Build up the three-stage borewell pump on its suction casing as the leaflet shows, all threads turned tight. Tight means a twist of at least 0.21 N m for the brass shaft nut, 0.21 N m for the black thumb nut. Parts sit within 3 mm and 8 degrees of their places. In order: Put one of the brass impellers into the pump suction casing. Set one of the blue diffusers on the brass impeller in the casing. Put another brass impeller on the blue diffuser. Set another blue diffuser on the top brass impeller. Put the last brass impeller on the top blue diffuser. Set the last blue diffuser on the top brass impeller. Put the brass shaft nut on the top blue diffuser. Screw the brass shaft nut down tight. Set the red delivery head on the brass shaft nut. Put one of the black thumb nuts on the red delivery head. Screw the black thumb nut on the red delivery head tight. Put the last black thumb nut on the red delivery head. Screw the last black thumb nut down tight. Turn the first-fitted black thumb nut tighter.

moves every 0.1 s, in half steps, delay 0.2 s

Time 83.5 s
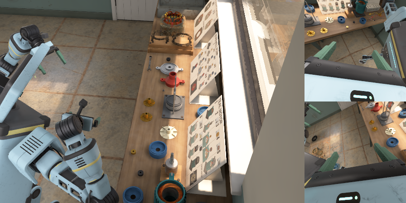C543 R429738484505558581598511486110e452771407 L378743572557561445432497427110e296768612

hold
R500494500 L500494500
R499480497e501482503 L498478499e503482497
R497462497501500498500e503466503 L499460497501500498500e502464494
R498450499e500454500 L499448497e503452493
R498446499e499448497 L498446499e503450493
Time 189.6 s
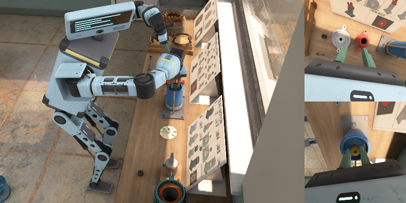C543 R532796601500600499600500501026e490741537 L524784673534594499497500400043e475750743

R500500500499602502500
R500500500499602502500
R500500500499602502500
R500500500499602502500
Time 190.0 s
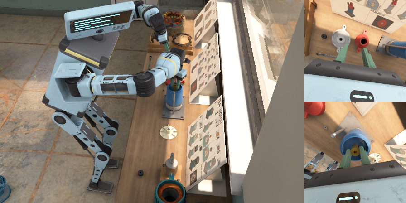C543 R532796601500600499572499431026e490738537 L524784673534594499497500400043e475750743

R500500500499604502500
R500500500500604500500
R500500500498602499500
R500500500497602501500e498484506
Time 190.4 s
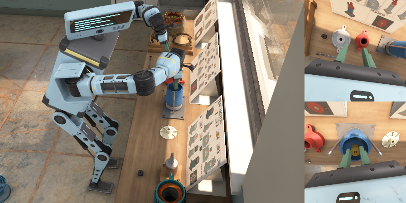C543 R532796601500600499504499400026e490737538 L524784673534594499497500400043e475750743

R500500500499582502500
R500500500499554502500
R500500500499540502500
R500500500500536500500
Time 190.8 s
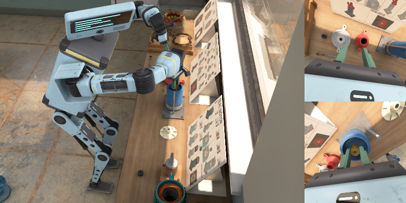C543 R532796601500600499438500422026e489735538 L523784673534594499497500400043e475751743

R500500500498536499500
R500500500497536501500
R500500500499528502500
R500500500500518500500
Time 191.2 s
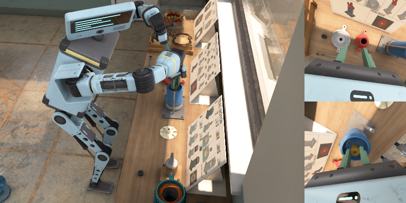C543 R532796601500600499419500442026e489734538 L524784673534594499497500400043e475750743

R500500500500514500500
R500500500500514500500
R500500500500496500500
hold
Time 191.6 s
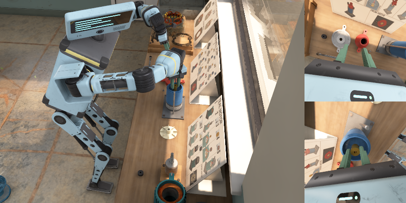C543 R532796601500600499411500455026e489733539 L524784673534594499497500400043e475750743

hold
hold
hold
R500500500500506500500
R500500500500514500500
